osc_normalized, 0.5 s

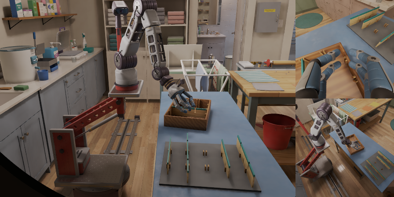R 651 -443 114, 61 -47 -64, -61 -80 1, 20, tips 18 -18 147, 18 18 146, -18 18 146, -18 -18 147. Base. Camera 535 -1729 620, -8 94 -33, 100 7 -2

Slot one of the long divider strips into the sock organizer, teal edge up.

[-0.064, -0.696, -0.017, 0.015, -0.011, -0.565, 0.68, 0.000, 0.000, 0.000, 0.000, 0.000, 0.000, 0.000, 0.000, 0.000, 0.000, 0.000, 0.000, 0.000, 0.000, 0.000]
